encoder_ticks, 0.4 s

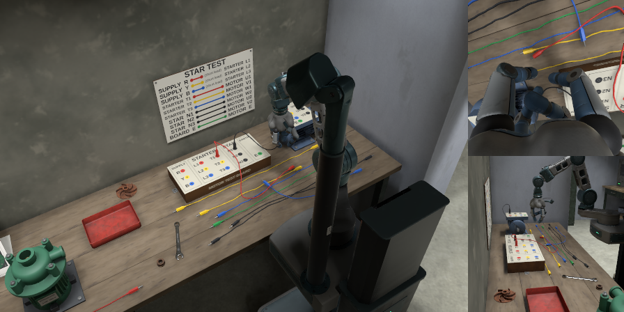R joints 37 -37 14 116 5 51 -35, 531 -121 909, -1 -5 -100, 86 51 -3, 0, tips 0 -35 158, 20 0 158, 0 -23 98, -20 0 158. Torso joints 566. Base. Camera -532 624 2006, 67 -32 -67, -49 -87 -7
2469,1630,2203,3364,2102,2629,1653,0,0,-35,158,20,0,158,0,-23,98,-20,0,158,566,0,0,2048

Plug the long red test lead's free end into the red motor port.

2505,1612,2253,3366,2081,2572,1461,0,0,-35,158,20,0,158,0,-24,98,-20,0,158,566,0,0,2048
